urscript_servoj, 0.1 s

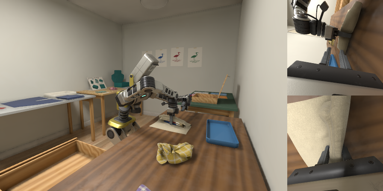R joints 119 21 -117 108 -67 68 -102, 384 -56 816, 0 0 -100, 4 100 0, 34. L joints 55 54 -52 105 136 -55 26, 430 74 904, -2 -98 -22, 1 22 -98, 28. Torso joints 239. Base. Camera 669 -1086 1203, -45 88 -17, 89 46 0
servoj([2.0853, 0.3746, -2.0445, 1.8927, -1.1700, 1.1917, -1.7799]) # right
rq_move(176) # right
servoj([0.9524, 0.9356, -0.9034, 1.8283, 2.3776, -0.9545, 0.4516]) # left
rq_move(191) # left
set_torso([0.239])
set_base([0.000, 0.000, 0.0000])

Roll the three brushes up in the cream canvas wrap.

rq_move(186) # right
